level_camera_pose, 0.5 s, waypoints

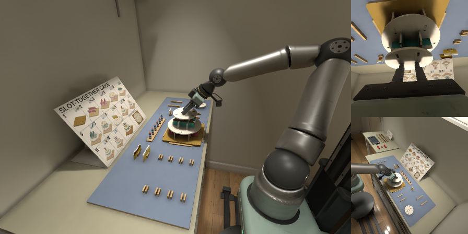R 35 375 710, -62 77 16, -26 0 -97, 28. Base. Camera 518, -2 50 86, 100 3 0
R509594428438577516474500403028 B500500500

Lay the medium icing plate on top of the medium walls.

R508597426437576517474500403021
